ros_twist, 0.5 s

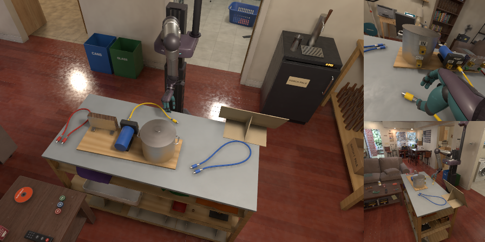R 422 111 102, 21 32 -93, 92 -39 7, 35, tips 15 22 124, 24 71 126, 6 72 125, -10 41 66, -21 39 60. Base. Camera 1577 425 1325, -65 -13 -75, -24 97 4

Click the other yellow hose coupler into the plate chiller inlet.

twist: {linear: {x: 0.018, y: 0.024, z: -0.052}, angular: {x: 0.00, y: 0.00, z: 0.00}}
gripper: {position: 0.034}
thumb: {thumb_x: 0.000, thumb_y: 0.000, thumb_z: 0.000}
index: {index_x: 0.000, index_y: 0.000, index_z: 0.000}
middle: {middle_x: 0.000, middle_y: 0.000, middle_z: 0.000}
ring: {ring_x: 0.000, ring_y: 0.000, ring_z: 0.000}
little: {little_x: 0.000, little_y: 0.000, little_z: 0.000}
cmd_vel: {linear: {x: 0.000, y: 0.000}, angular: {z: 0.000}}
